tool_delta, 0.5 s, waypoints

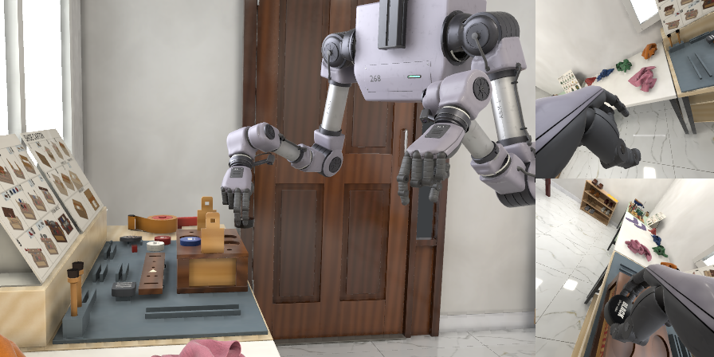R -58 275 1421, 2 100 1, -9 1 -100, 46, tips 15 15 124, 23 77 125, 5 76 125, -12 42 56, -28 39 51. L 285 144 990, 0 100 0, 77 0 63, 38, tips 15 -10 124, 24 -82 125, 5 -44 74, -11 -40 66, -27 -38 59. Base. Camera 438, 0 12 99, 100 -2 0

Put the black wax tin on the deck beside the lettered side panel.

R470546519501501463486t502522495i499488498m500489497r500500500l500500500 L500500500500500500501t499500500i500500500m500500500r500500499l500500500
